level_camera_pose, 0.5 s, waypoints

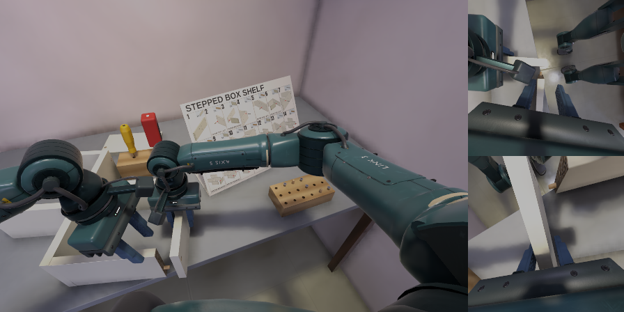R -134 506 307, 1 100 -6, -100 1 -9, 34. L -176 400 196, 27 96 -2, -7 0 -100, 40. Base. Head -22 42. Camera 578, 0 67 74, 100 0 0
R467627327501600494400501491034 L456600299527596498493500400040 B500500500 E500500

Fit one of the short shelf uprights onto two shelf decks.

R466626327501600493400501491000
